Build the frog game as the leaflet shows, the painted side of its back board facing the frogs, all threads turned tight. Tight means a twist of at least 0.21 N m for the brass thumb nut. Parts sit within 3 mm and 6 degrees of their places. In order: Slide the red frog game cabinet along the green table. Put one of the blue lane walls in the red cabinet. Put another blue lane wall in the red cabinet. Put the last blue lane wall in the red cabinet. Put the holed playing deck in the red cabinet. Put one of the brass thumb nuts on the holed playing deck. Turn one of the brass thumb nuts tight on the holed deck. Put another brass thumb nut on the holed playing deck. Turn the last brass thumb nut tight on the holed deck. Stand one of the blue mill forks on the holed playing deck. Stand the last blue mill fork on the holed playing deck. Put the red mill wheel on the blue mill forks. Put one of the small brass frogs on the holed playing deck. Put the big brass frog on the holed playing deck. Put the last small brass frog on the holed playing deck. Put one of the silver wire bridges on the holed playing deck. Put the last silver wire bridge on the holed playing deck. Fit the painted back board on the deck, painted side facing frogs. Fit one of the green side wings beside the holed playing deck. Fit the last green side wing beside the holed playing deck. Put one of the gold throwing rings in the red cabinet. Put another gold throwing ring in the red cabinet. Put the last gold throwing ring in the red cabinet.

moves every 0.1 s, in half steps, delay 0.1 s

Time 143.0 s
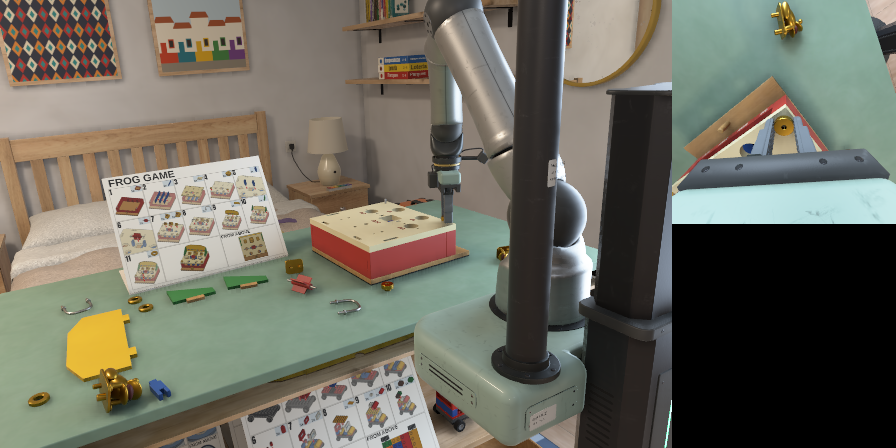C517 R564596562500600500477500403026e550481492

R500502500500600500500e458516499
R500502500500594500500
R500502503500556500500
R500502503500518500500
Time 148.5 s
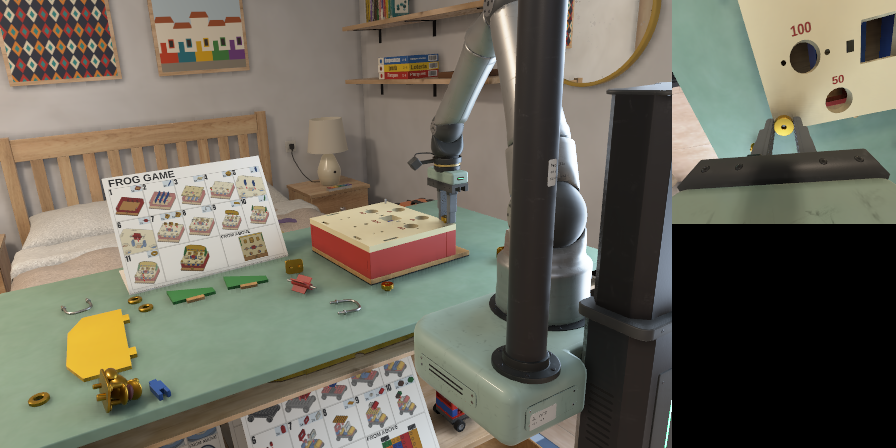C517 R564596562500600500483500598026e578478495

R500500500500604500500
R499500502500606500500
R499500502500606500500
R499500502500606500500
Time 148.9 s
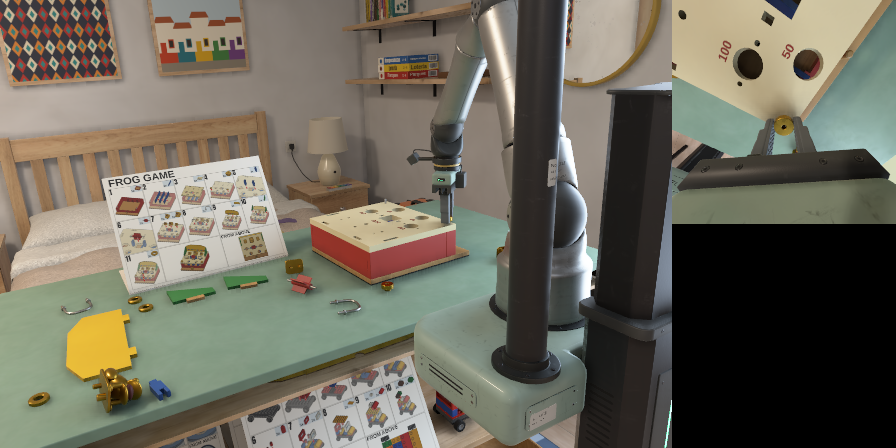C517 R564596561500600500559500580026e573478494

R499500502500606500500
R500500503500606500500e468502496
R500500503500606500500
R500500503500606500500
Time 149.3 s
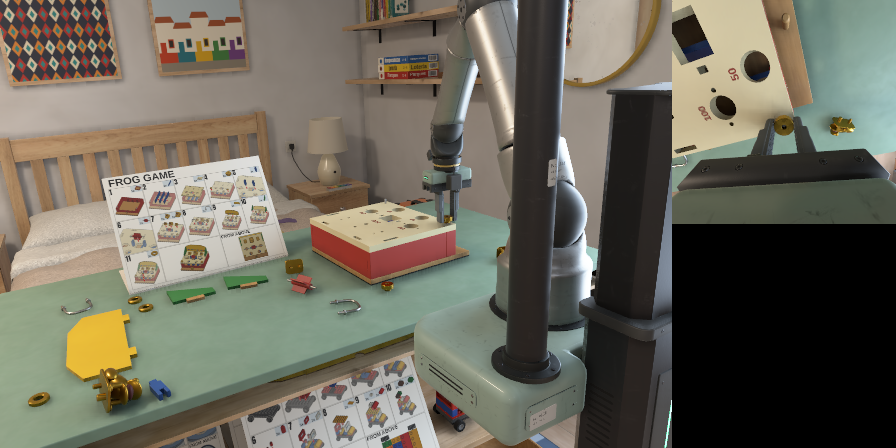C517 R564596561500600500599500511026e566478494

R500500503500604500500
R500502503500604500500
R500502503500606500500
R502502501500606500500
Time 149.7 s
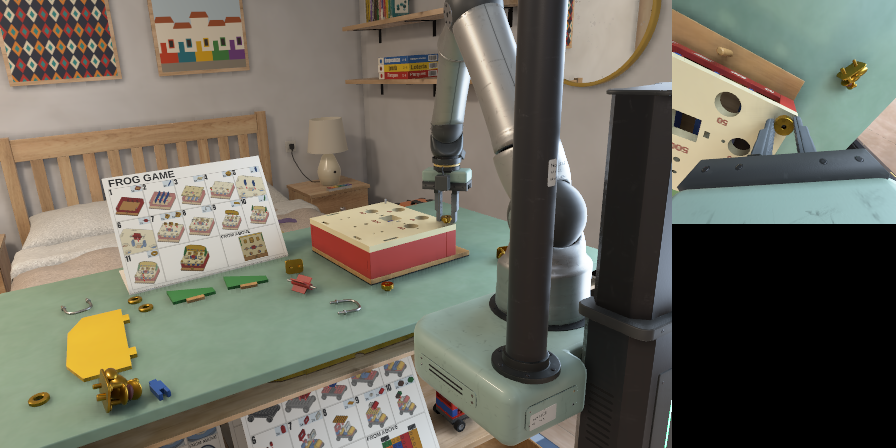C517 R564596561500600500577500436026e560479493

R502502501500606500500
R502502501500606500500
R502502501500606500500
R502502501500606500500
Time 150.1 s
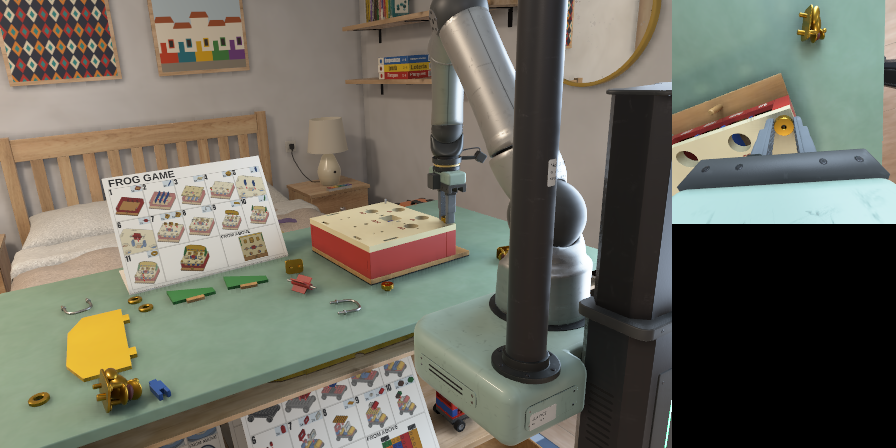C517 R564596562499600500506500400026e554480492

R502502501500606500500
R502502501498606499500
R502502501498606499500
R502502501500588500500
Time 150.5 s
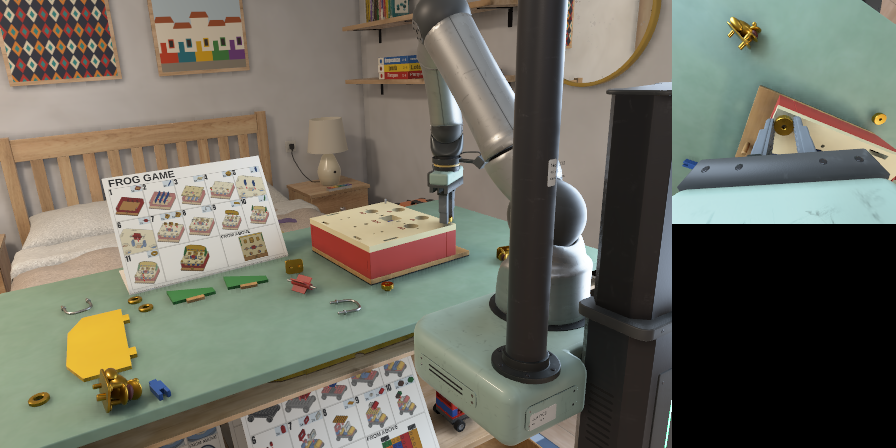C517 R564596562500600500431500428026e546483492

R502502501500546500500
hold
hold
R502502501500500500510
